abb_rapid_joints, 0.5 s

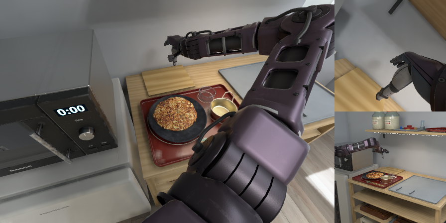R joints 17 108 -40 103 16 -27 98, 466 -555 1042, 44 -23 -87, 77 -41 49, 81, tips 12 -10 103, 17 88 105, 3 90 105, -10 89 103, -23 88 86. Torso joints 662. Base. Head -52 50. Camera 97 -64 1379, 40 -50 -77, -79 -62 0
MoveAbsJ [17.4,107.6,-40.2,103.2,16.4,-27.3,98.4], vmax, fine, tool0;
g_MoveTo 80.6;
Set_thumb [12.3,-10.3,103.0];
Set_index [17.5,88.1,104.6];
Set_middle [3.4,90.0,105.4];
Set_ring [-10.1,89.4,102.5];
Set_little [-23.3,87.9,85.7];
Set_torso [662.4];
Set_base [0.0,0.0,0.0];
Set_head [-51.9,50.0];

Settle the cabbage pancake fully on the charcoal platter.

Stop;
